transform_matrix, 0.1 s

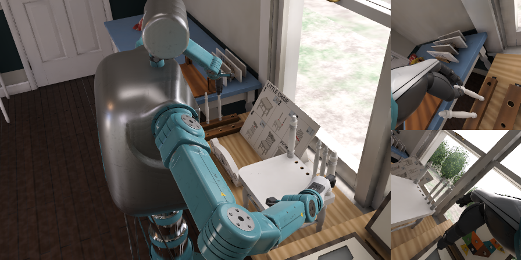R 416 -300 363, 34 25 -91, 73 54 42, 96, tips 15 -12 123, 21 106 124, 4 106 125. L 404 637 202, 0 0 -100, -35 -94 0, 7, tips 15 -35 124, 24 -55 126, 7 -58 125. Base. Camera -70 -994 1216, 16 79 -59, 97 -25 -7
right matrix: -0.591 0.731 0.343 0.416 0.807 0.536 0.249 -0.300 -0.002 0.423 -0.906 0.363; gripper: 0.096; thumb: 0.015 -0.012 0.123; index: 0.021 0.106 0.124; middle: 0.004 0.106 0.125
left matrix: 0.938 -0.346 -0.001 0.404 -0.346 -0.938 0.001 0.637 -0.002 -0.001 -1.000 0.202; gripper: 0.007; thumb: 0.015 -0.035 0.124; index: 0.024 -0.055 0.126; middle: 0.007 -0.058 0.125
base: 0.000 0.000 0.000

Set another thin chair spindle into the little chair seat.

left matrix: 0.938 -0.346 -0.002 0.404 -0.346 -0.938 0.001 0.637 -0.002 0.000 -1.000 0.205; gripper: 0.000; thumb: 0.017 -0.049 0.119; index: 0.023 -0.048 0.123; middle: 0.006 -0.053 0.123
